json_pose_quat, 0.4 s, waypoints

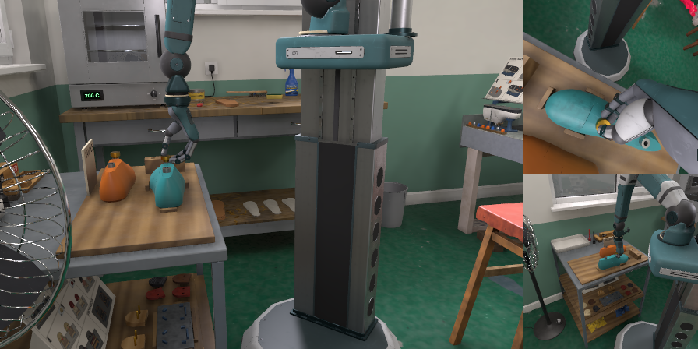R 358 -290 112, 31 -52 -80, -41 68 -60, 12, tips 16 33 124, 24 59 126, 7 60 125. Base. Camera 1130 513 369, -80 -53 -28, -55 84 -1
{"arm": {"position": [0.358, -0.290, 0.112], "rotation": [0.086, -0.253, 0.913, -0.307], "gripper": 0.012, "thumb": [0.016, 0.033, 0.124], "index": [0.024, 0.059, 0.126], "middle": [0.007, 0.060, 0.125]}, "base": [0.000, 0.000, 0.000]}

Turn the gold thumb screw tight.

{"arm": {"position": [0.358, -0.291, 0.109], "rotation": [0.102, -0.305, 0.898, -0.299], "gripper": 0.000, "thumb": [0.016, 0.039, 0.122], "index": [0.023, 0.055, 0.124], "middle": [0.007, 0.057, 0.124]}}
